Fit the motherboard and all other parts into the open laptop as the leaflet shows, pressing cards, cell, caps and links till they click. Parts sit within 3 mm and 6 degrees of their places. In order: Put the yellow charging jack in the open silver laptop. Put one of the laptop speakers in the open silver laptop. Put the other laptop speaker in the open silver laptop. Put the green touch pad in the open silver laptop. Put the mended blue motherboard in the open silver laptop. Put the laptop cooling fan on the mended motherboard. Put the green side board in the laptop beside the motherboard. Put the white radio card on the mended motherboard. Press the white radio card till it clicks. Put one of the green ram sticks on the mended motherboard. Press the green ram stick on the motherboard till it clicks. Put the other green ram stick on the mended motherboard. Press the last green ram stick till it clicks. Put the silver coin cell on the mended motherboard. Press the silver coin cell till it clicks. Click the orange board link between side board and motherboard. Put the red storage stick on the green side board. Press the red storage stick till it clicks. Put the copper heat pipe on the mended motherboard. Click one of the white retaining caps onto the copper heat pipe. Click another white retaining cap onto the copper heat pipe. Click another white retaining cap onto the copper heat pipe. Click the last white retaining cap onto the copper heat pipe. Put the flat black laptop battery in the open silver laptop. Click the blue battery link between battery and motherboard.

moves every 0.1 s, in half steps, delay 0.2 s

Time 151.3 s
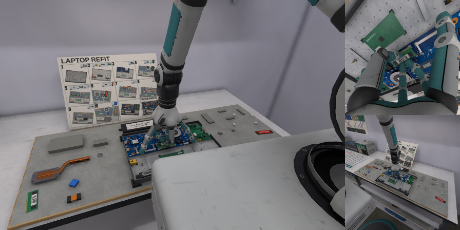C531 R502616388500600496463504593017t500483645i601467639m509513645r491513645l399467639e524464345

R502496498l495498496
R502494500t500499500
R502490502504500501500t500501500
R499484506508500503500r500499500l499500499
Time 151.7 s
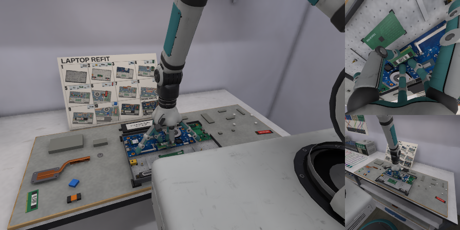C531 R502615388500600496463504593028t500477647i612463630m513517647r487518646l388463630e524464345

R496484510515500505500
R496490513521500506500
R496498513521500508500
R499504508513500506500
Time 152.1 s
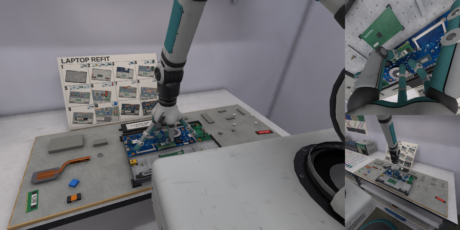C531 R501613390498600504463496593027t500478647i613463629m513517647r487517646l389464631e525462344

R501508504508500503500
R502510502
R502512498
R500516500
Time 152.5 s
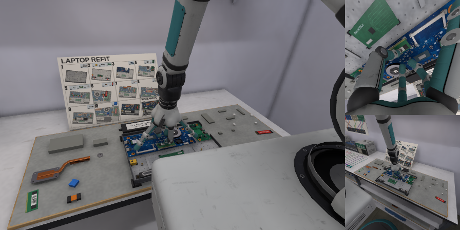C531 R500614392495599513463486592026t500479646i613463629m513517647r487517646l389464631e525461343

R500516500t500497502
Rt500495503
R502506502t500493504
R502498502
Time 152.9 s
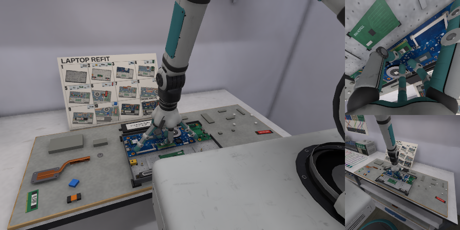C531 R500615392495599512463487592024t500483644i613463629m513517647r487517646l389464631e524462344

R502490502t500492505
R502480498t500493504
R503470496t500494503
R503466496t500501499
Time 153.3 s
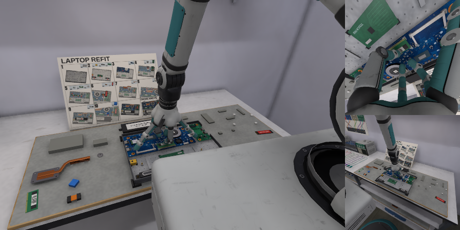C531 R500614393495599512463487592028t500477648i613463629m513517647r487517646l389464631e524461343

R502474498t500503498
Rt500504498
hold
hold
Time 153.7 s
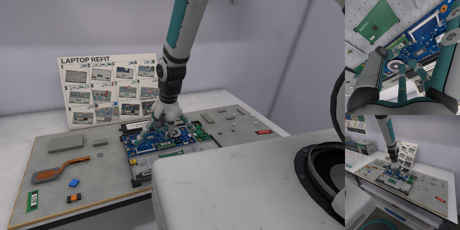C531 R500608392495599513463486592028t500477648i613463629m513517647r487517646l389464631e526457340

hold
hold
R490488490500506500500t500498499m501502500r499502500
R473478479498516500500
R450476461498530498500t500498500
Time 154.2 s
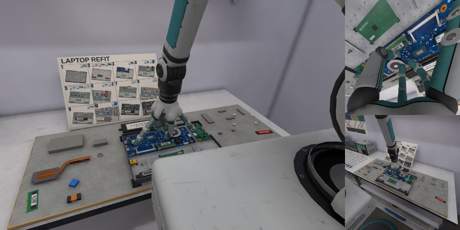C531 R500608392495599513463486592027t500478647i613463629m513517647r487517646l389464631e526457340

R432480448496542499500
R419486440496548499500
R415488439496550499500
R413492437496550501500
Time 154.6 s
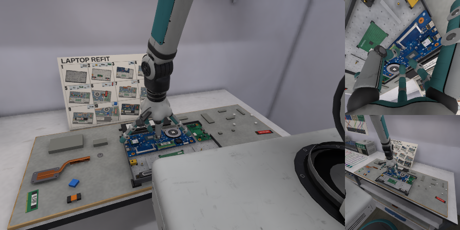C531 R490604385498599512483488598031t500476647i613463629m514519647r486519646l389464631e520454334

R416494435493550503500
R415496437493550503500
R415496437496548501500
R414498435496548501500
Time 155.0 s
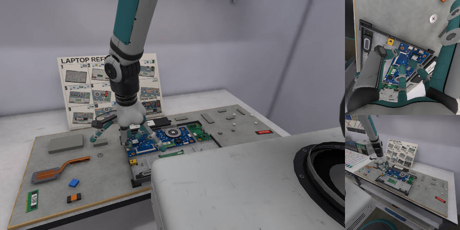C531 R471603372502600509519491598032t500476647i613463629m514519647r486519646l389464631e510455326

R414500435495546503500
R415502437495546505500
R415502437497544506500
R415506437497544504500
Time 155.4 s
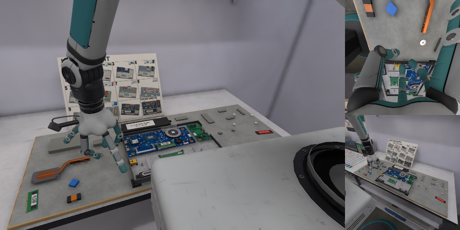C531 R452603358504600505552494585032t500476647i613463629m514519647r486519646l389464631e500458320

R413508437497542504500
R415510437497538504500
R419514438497532504500
R428518445497526504500
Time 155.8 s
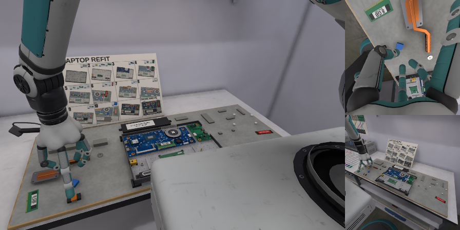C531 R434604345502600502577497564032t500476647i613463629m514519647r486519646l389464631e492464313

R441520453499516504500
R459520469499508504500
R475518480
R490514490
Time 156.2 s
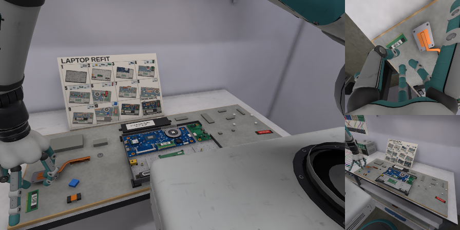C531 R418609333501600500588499548032t500476647i613463629m514519647r486519646l389464631e484472308

R497508493
R500504498
hold
hold
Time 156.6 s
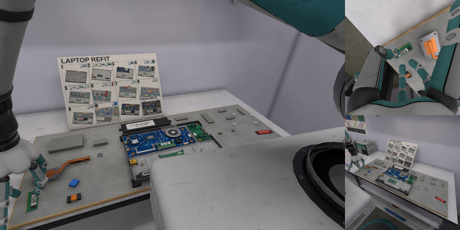C531 R414612330500600500588500547032t500476647i613463629m514519647r486519646l389464631e481476307

hold
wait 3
R504510499
R505522497
R505526497
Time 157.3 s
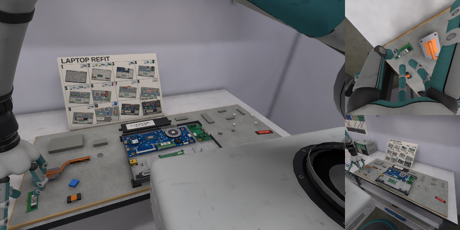C531 R414612330500600500588500547032t500476647i613463629m514519647r486519646l389464631e481476307

R504524499500498500500
R504520499
R502516498
R502510498
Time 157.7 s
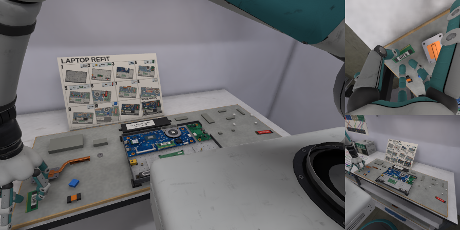C531 R414618330500600500588500548032t500476647i613463629m514519647r486519646l389464631e479480307

R502506498
hold
hold
hold
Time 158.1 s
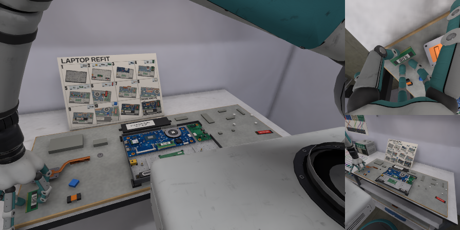C531 R414620330500600500588500548031t500476646i613463629m514519646r486519646l389464631e479481308

Rr500501500
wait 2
Rt500499500
Rt500503500m499498500r501498500
Rt500504500m496495500r504495500
Rt500505500m495492500r505492500
Rt500504500m498496500r502496500
Rt500504500m497496500r503496500
Rt500504500
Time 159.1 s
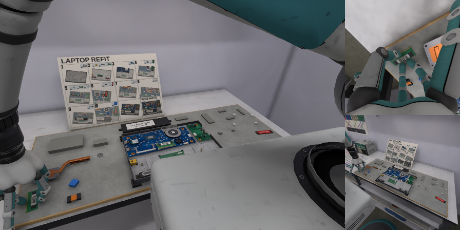C531 R414620330500600500588500548020t500481646i613463629m510514646r490514646l389464631e479481308

Rt500501500m499500500r501500500
Rt500503498i498501502m498497498r502497498l500500499
Rt500506496i495502504m496495496r504495496l503501502
Rt500508495i494502505m496494496r504494496l506502505
Rt500508496i494502505l506502505
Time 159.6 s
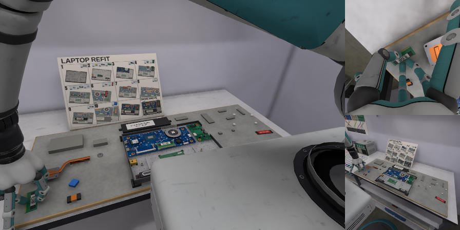C531 R414620330500600500588500548016t500483646i612463630m509513646r491513646l390464632e479481308

Ri494502505l504501503
Ri494502505l502501502
Ri494502504
R504500501i494502504l501500500
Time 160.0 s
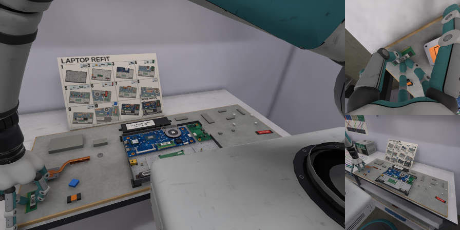C531 R414620330500600500588500548016t500483646i605466636m508513646r492513646l399467639e479481308

R504498501i494502504
R504492499i493502504l502500501
R502486498i493502504l505502503
R502480498i493502504
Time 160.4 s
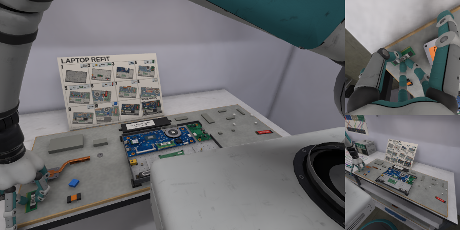C531 R414620330500600500588500548016t500483646i598468640m508513646r492513646l401468640e479481308

R502476498
R502476498i496501502l503501502
R502476498
R502482498
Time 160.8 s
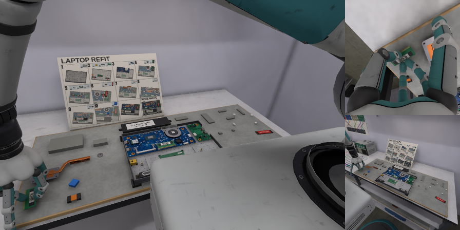C531 R414616330500600500588500548016t500483646i591470644m508513646r492513646l405469643e480479307

R502488500
R502492500
Rl499500499
hold
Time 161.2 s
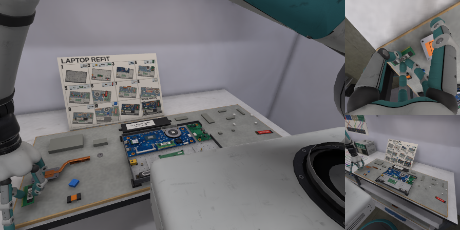C531 R414613330500600500588500548016t500483646i589471645m508513646r492513646l407470644e481477307

hold
Rl502500501
hold
R502498498
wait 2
R515486507500492500500
R529474519502480500500
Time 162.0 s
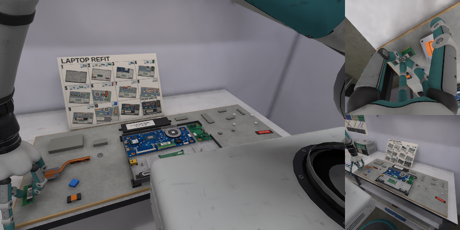C531 R414613330500600500588500548016t500483646i589471645m508513646r492513646l408470644e481476307

R552470537502464500500
R574474551500450500500
R587480561498442500500
R591486564500438500500
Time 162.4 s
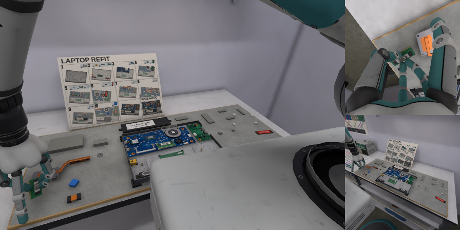C531 R420609334500600501580500560015t500483646i589471645m508513646r492513646l409470645e484471309

R591490564500438500500
R591492564500438498500
R592496566500440498500
R592498566500442498500
